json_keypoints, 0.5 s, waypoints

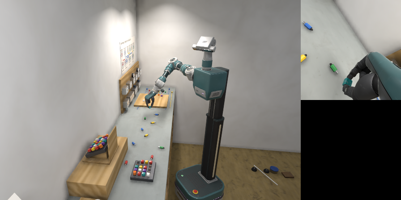R 383 -330 105, 0 0 -100, 100 -3 0, 5, tips 16 32 124, 16 59 126, 7 45 63, -10 43 56, -22 41 51. Base. Camera 1050 1203 866, -37 -84 -39, -91 40 0
{"arm": {"points": [382.9, -330.1, 224.5, 370.4, -329.2, 104.5, 395.0, -330.0, 104.5], "thumb": [15.6, 32.4, 124.4], "index": [15.6, 59.2, 125.7], "middle": [6.8, 44.7, 62.6], "ring": [-10.0, 43.3, 55.7], "little": [-21.8, 41.5, 51.0]}, "base": [0.0, 0.0, 0.000]}

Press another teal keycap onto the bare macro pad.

{"arm": {"points": [458.5, -140.7, 226.0, 449.5, -143.6, 105.9, 468.5, -137.4, 106.0], "thumb": [17.9, 50.5, 118.3], "index": [18.5, 41.6, 118.8], "middle": [6.8, 44.9, 63.3], "ring": [-10.1, 43.5, 55.5], "little": [-21.4, 41.5, 51.0]}, "base": [0.0, 0.1, 0.000]}
